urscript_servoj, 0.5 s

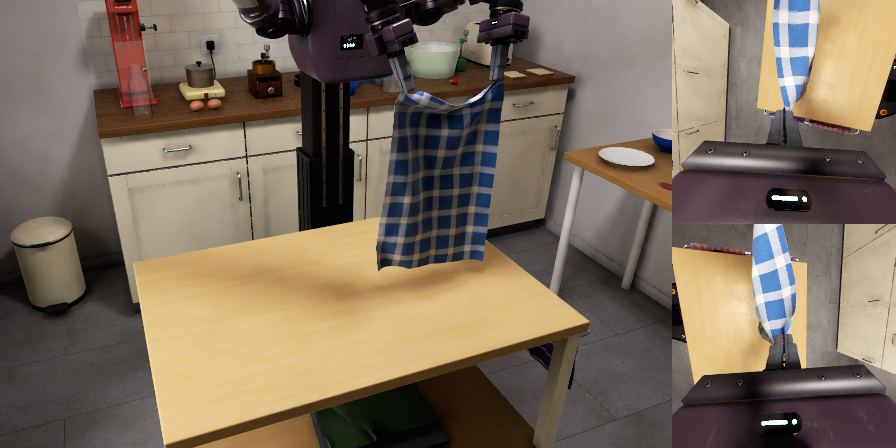R joints 126 41 -104 102 -71 20 64, 539 -110 1293, 30 26 -92, 95 0 31, 2. L joints 125 42 -103 103 -72 19 64, 537 117 1290, 29 -26 -92, -95 0 -30, 2. Torso joints 879. Base. Camera 1533 -733 1597, -80 38 -47, 43 91 0
servoj([2.2013, 0.7096, -1.8210, 1.7861, -1.2370, 0.3404, 1.1229]) # right
rq_move(251) # right
servoj([2.1853, 0.7386, -1.8063, 1.7980, -1.2487, 0.3347, 1.1100]) # left
rq_move(251) # left
set_torso([0.879])
set_base([0.000, 0.000, 0.0000])

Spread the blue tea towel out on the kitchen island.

servoj([2.2052, 0.7305, -1.8205, 1.8010, -1.2378, 0.3393, 1.1189]) # right
rq_move(252) # right
servoj([2.1885, 0.7269, -1.8010, 1.8032, -1.2520, 0.3321, 1.1263]) # left
set_base([-0.012, -0.034, -0.0049])
